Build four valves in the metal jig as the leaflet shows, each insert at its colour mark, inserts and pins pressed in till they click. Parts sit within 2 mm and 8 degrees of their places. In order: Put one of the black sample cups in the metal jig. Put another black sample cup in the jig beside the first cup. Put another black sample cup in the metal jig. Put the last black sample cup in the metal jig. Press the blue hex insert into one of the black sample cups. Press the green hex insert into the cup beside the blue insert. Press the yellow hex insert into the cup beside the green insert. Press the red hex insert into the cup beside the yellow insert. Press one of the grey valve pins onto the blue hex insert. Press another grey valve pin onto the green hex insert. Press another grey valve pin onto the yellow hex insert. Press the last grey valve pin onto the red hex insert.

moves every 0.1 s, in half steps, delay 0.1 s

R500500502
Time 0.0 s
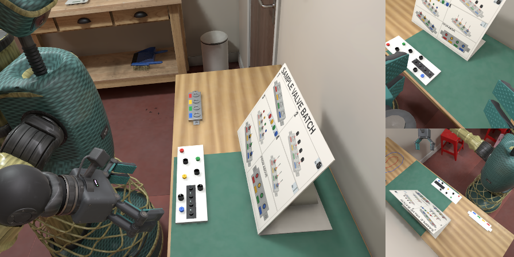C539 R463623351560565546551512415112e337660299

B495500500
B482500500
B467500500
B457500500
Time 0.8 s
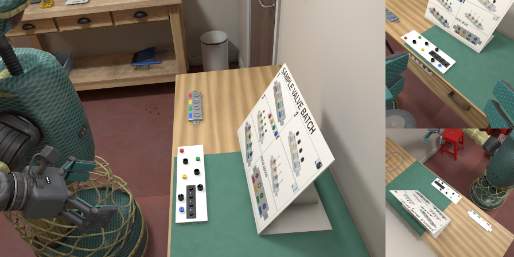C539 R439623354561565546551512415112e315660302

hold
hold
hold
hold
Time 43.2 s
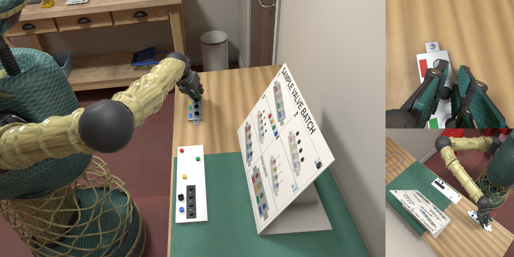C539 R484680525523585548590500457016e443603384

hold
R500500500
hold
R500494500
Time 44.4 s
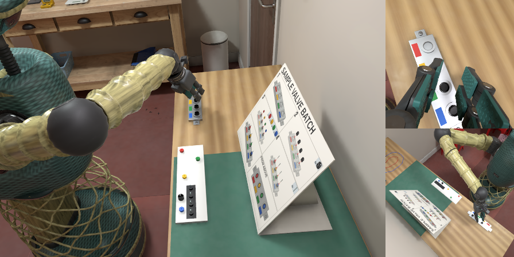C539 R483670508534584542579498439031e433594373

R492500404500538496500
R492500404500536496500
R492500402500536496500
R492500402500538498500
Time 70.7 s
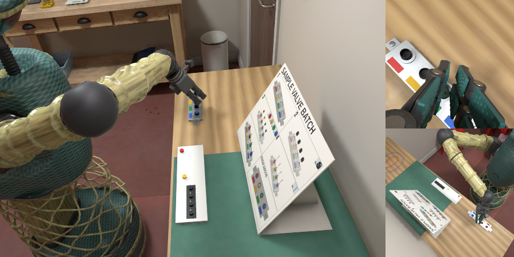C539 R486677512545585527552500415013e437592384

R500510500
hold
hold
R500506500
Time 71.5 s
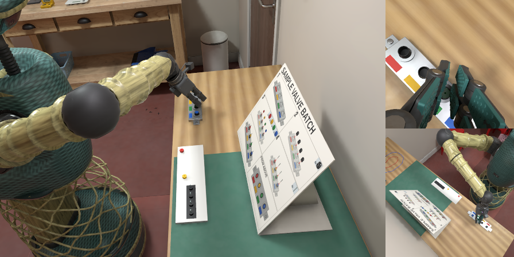C539 R486679512545585527552500414013e438593384

R504526502
hold
hold
R504520500
R502514500
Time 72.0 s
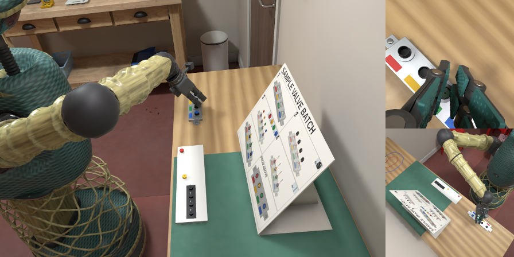C539 R486679512545585527552500414013e438593384

R502508500
R500504500500500500517
R500502500
hold
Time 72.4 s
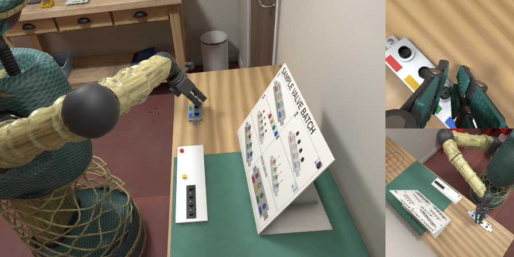C539 R486679512545585527552500414024e437592384

hold
R500496500
R500476500
R499458494
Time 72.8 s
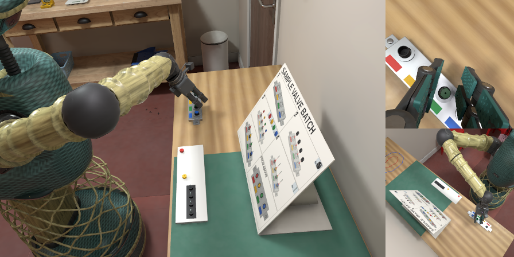C539 R486678512545585527552500414030e437592384

R495458473500508500500
R495470447500518500500
R494484421500526500500
R490496402500532500500
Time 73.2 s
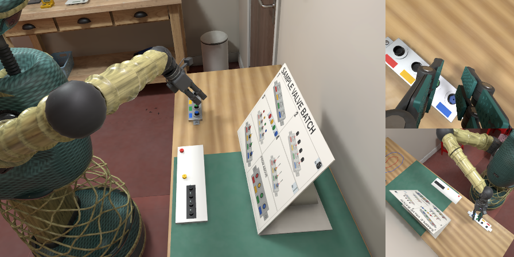C539 R485671504548585523544500410030e432588379

R489500394500534500500e456494436
R489500394500534500500e455498438
R489502394500536500500e453496442
R489502394498536500500e452496446
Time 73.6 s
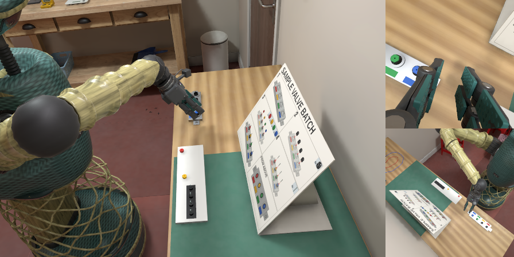C539 R483670481552585512520501402030e423586365

R489500394498534502500
R487500394498536502500
R487502392498536500500
R487502394498536500500
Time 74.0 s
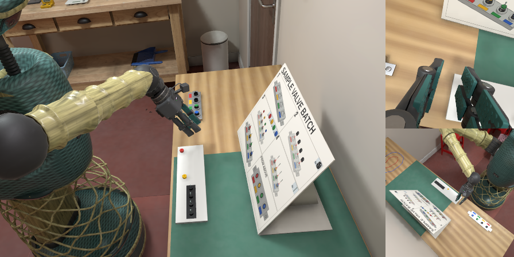C539 R481671458553585497494500400030e412586353

R489502394500536502500e450512447
R487500394500536502500e450516447
R487500394498534502500e450516451
R488502400498534500500
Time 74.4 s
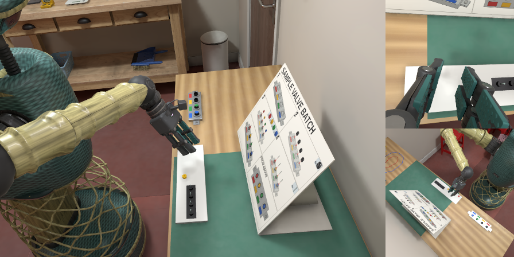C539 R478671435550585484469501405030e400589341

R490510422498528500500
R494516449498518500500
R497524473498510502500
R500526488
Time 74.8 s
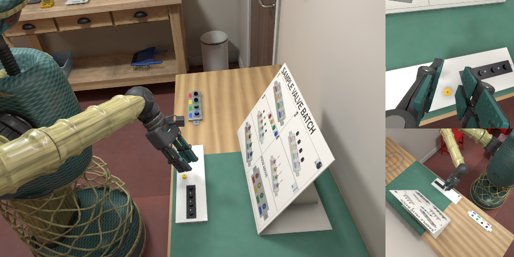C539 R476673420547585476454501411030e392592333

R500518496
R500506500
hold
hold
hold
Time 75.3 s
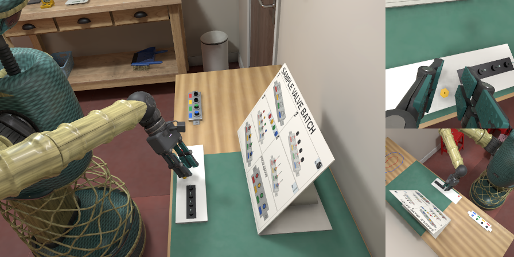C539 R476676419546585475453500412030e393593333

hold
R498514500500498500500
R498526500500494500500
R500524500
R500514500
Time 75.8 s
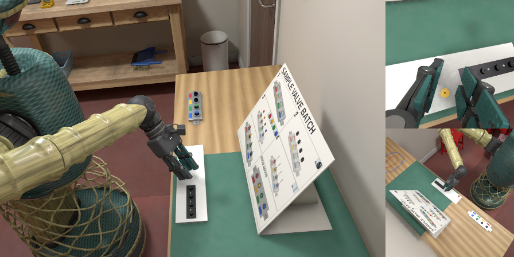C539 R476680419547585476455500411030e393594332

hold
hold
R500500500500500500470
hold
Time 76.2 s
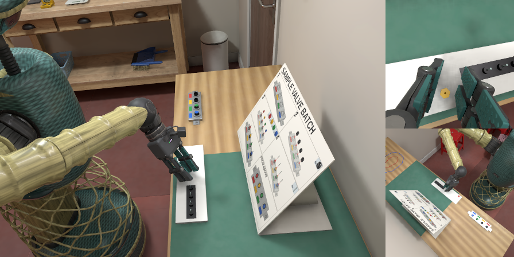C539 R476681419547585476455500411030e394595332

hold
hold
hold
hold
R500476502
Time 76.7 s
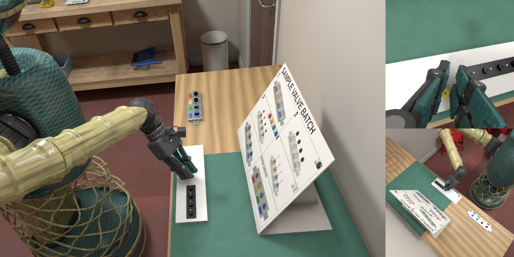C539 R476681419547585476455500411013e394595332

R499454506500498500500
R501446522500494500500
R504454545500488500500e510478519
R509474574500480500500e532480534
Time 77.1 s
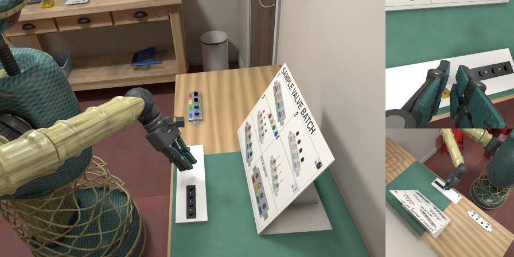C539 R476672422548585478458500409013e392592333

R510492596500474500500e549480546
R513500608500470500500e558482554
R512500610500470498500e558486556
R511500608502468498500
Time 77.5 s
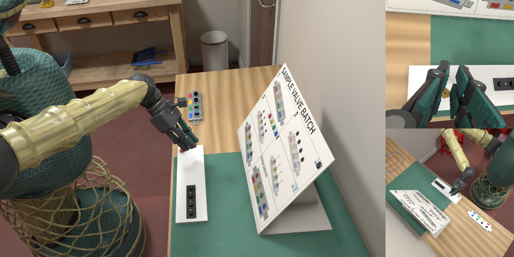C539 R479670442551585487476499403013e401587343

R511502608502468500500
R513500608502470500500
R512500610500470500500
R510500610500468500500
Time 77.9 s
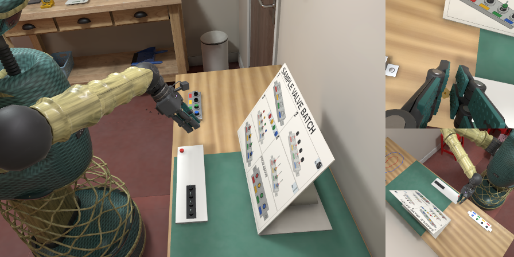C539 R481670466553585498498499400013e413584356

R511500608502468498500e551506557
R509500608502468498500e550510555
R509502606502470500500e549510561
R510500610502470500500
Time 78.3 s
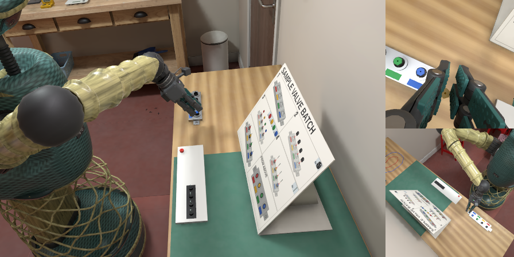C539 R483670489552585510521499402013e424584370

R510500610502468500500
R511500608502468498500
R509502602502470498500
R508508582502476500500
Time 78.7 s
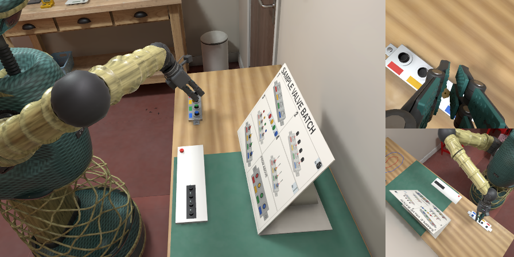C539 R485671512548585522542499409013e434586385

R505516557502484500500
R502524531502490498500
R502526512
R502518502
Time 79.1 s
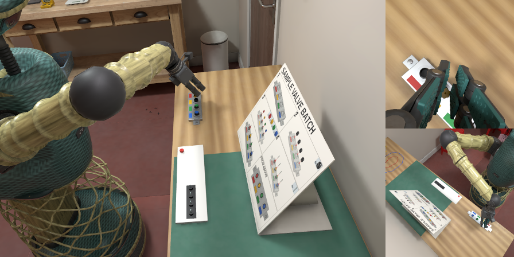C539 R486675523545585527552500415013e440589394

hold
hold
hold
R500504500
R500508500
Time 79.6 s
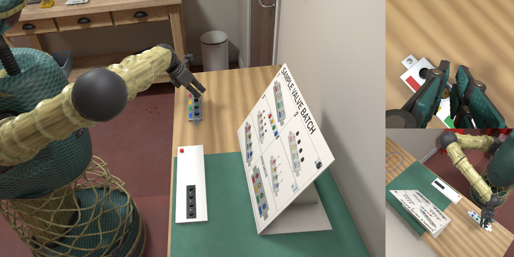C539 R486676523545585528552500415013e440590395

R500512502
R500510502
R498506500
hold
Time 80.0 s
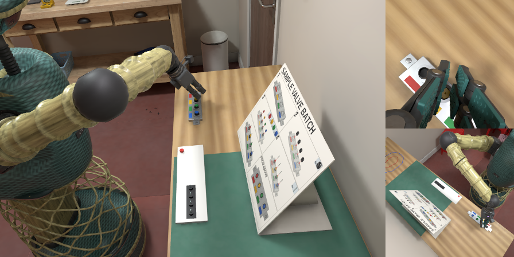C539 R486678523546585528552500415013e441591395

hold
hold
R500500502
R500494502e502504498
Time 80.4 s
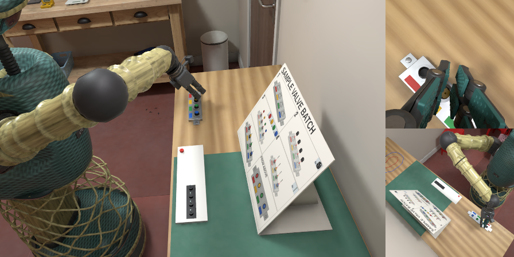C539 R486678523546585528552500415013e441591395

R500498502
R500502500
R500506500
R500506500
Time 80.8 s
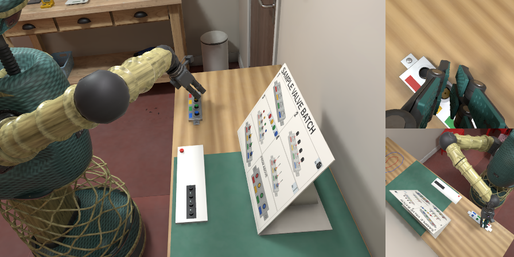C539 R486678523545585528552500415013e441591395

R500504500
hold
hold
R500506500
R502510500
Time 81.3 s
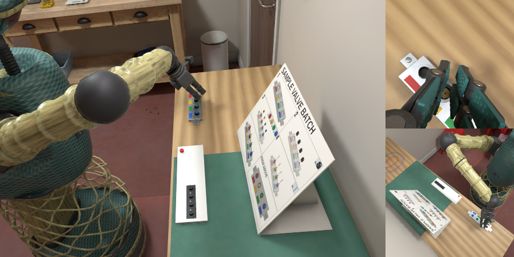C539 R486678523545585528552500415013e441592395

R502514502
R502518502
R504522502
R504524502
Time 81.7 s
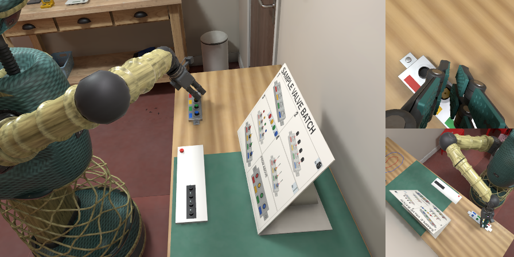C539 R486679523545585528552500415013e442592395

R504526502
hold
hold
R504520500
R502512500
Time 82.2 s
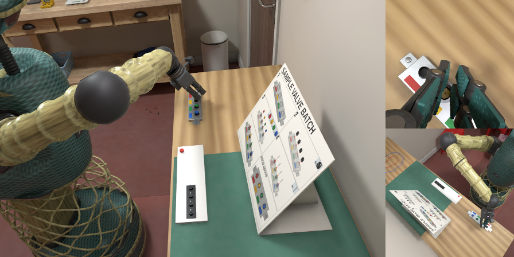C539 R486679523545585528552500415013e442592395

R500508500
R500502500498500500517
hold
R500502500
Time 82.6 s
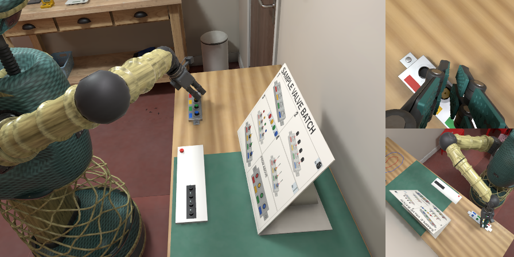C539 R486679523545585527552500415019e441592395

hold
R500494500
R500476500
R499458494500502500500
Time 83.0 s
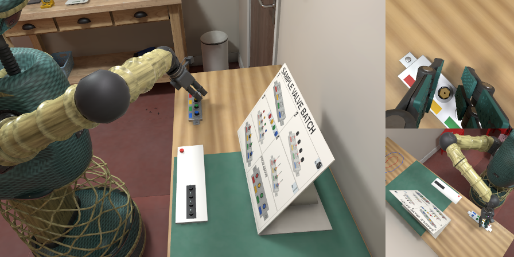C539 R486678523545585527552500415030e441592395

R492458467500508500500
R488470436500516500500
R485486411500522500500
R484498399500524500500
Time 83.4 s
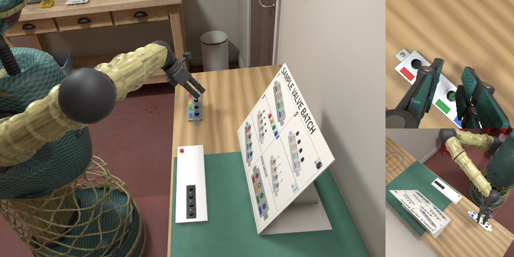C539 R484670514548585524545500411030e436587389

R483502395500526500500e457496424
R481502391500528502500
R481502391500528502500
R481500393498526500500
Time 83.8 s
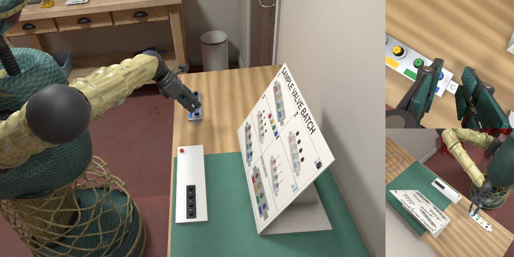C539 R480670491551585515527501404030e427585373

R479502393498526500500
R481502393498528502500
R481502391498528502500e444510431
R481502397500526500500
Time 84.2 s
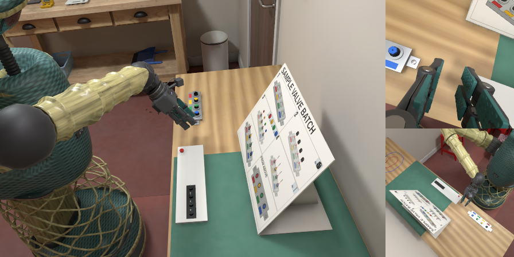C539 R476671467553585504507500400030e414584357

R484510415500522500500
R488518438498518502500
R494524467
R498528486
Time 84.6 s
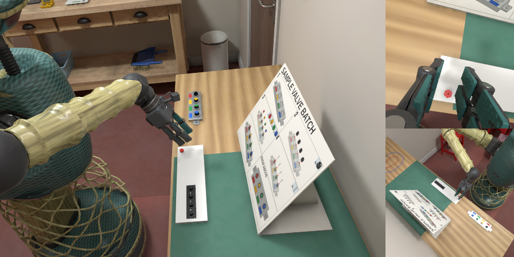C539 R473673451553585497493500400030e405588345

R500520496
hold
R500500502
hold
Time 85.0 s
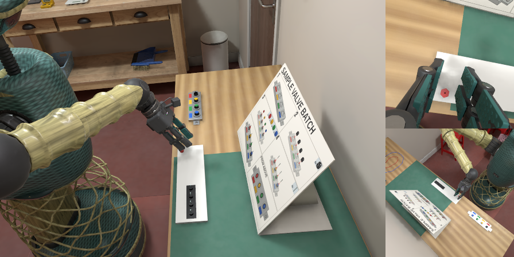C539 R473676450553585496493500400030e405589344

R500502500
R500514498500502500500
R498526498
R498524500
R500512500
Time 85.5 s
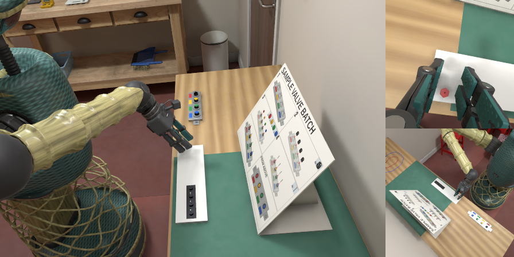C539 R473679450553585496492500400030e406590345

hold
hold
R500500500500500500470
hold
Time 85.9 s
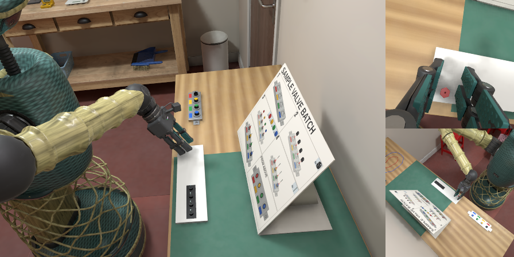C539 R473681449553585496492500400030e407591345

hold
hold
hold
hold
R500476502
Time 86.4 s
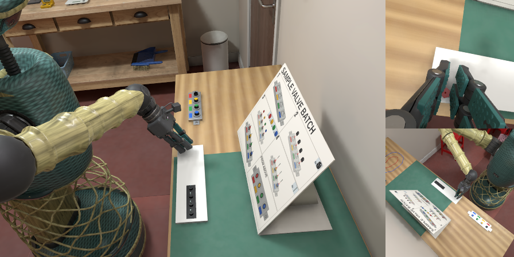C539 R473681449553585496492500400013e407591345

R501452506
R504446529500494500500e496478514
R507456555500488500500e516478532
R514476584500482500500e542480554
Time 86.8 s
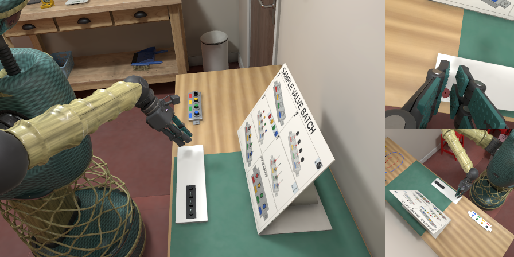C539 R473673452553585497494500400013e405588346

R515492603500478500500e556484567
R516502611500478500500e561490574
R517502609500476500500e559496574
R517500609502476498500
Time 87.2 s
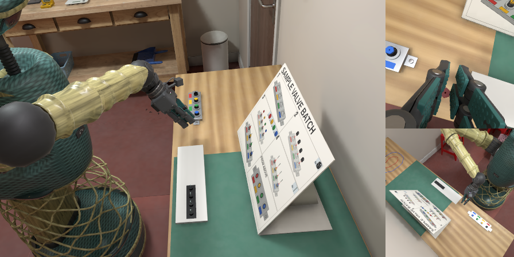C539 R476670472552585503508499400013e416584360

R516500611502476498500
R516502611502476500500
R517502609502476500500
R517502609502476498500
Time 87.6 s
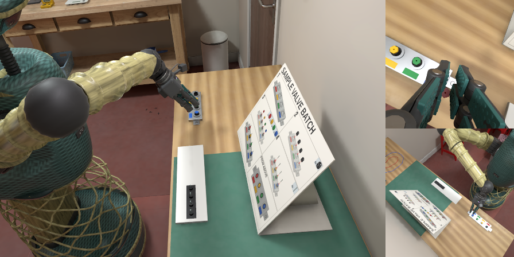C539 R480670496551585513525499403013e427583377

R517502609500476498500e547516574
R515500609500476498500
R515502607502476500500
R513508588502480500500
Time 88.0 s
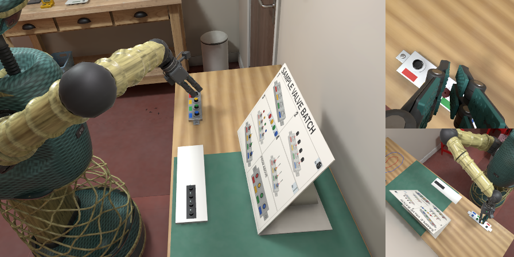C539 R483670520548585521542499409013e437585394

R510516566502484498500
R506524535
R502528514
R501520504500500500500
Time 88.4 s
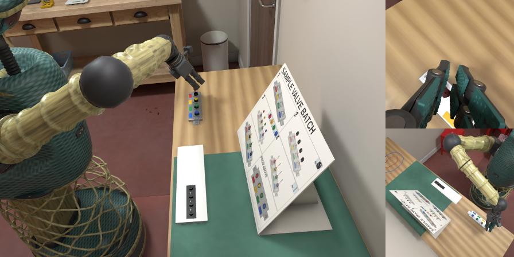C539 R485674534545585527552500414013e443589405

hold
hold
hold
R500504498
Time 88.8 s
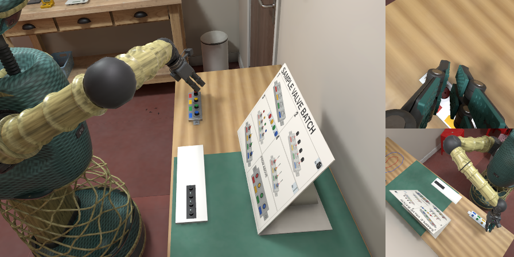C539 R485676535545585527552500414013e444590406

R500510498
R500512500
R500510502
hold
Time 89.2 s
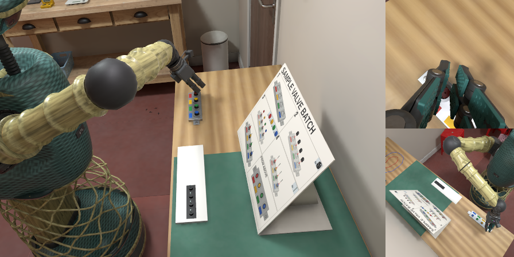C539 R486678535545585527552500414013e444591406

hold
R500500500
R500494500
R500498502
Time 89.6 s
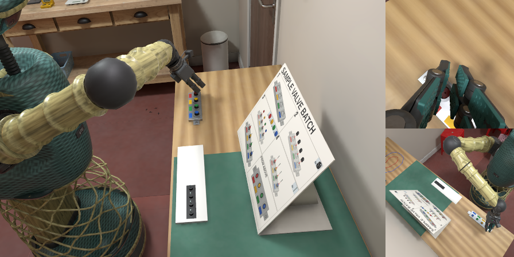C539 R486677535545585527552500414013e444590406

R500502502
R500508500
R500508500
hold
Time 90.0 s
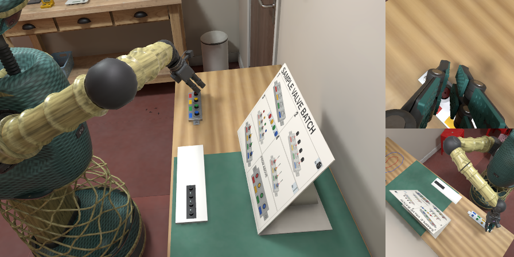C539 R486678535545585527552500414013e444591406

hold
R500506500
R500510500
R500514500
R502518500
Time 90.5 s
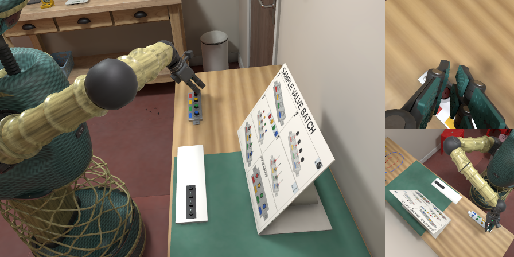C539 R486679535546585527552500414013e444591406

R502522500
R504526500
hold
hold
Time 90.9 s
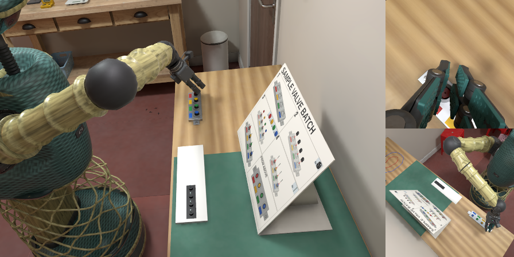C539 R485679535546585527552500414013e444591406

R502520500
R502514500
R500508500
R500502500500500500517
hold
